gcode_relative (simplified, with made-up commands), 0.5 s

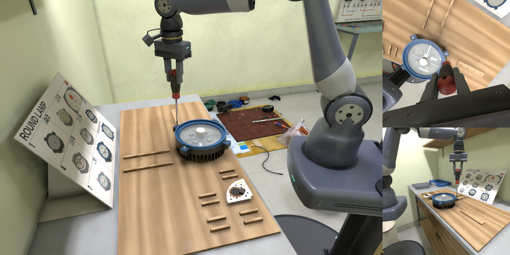R 569 -71 252, 0 1 -100, 91 -41 -1, 31. Camera 384 696 545, 15 -84 -52, -99 -16 -2

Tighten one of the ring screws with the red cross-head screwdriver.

G91 G1 X2.9 Y0.8 Z0.3 A-0.3 B-0.2 C60.4 S21.5
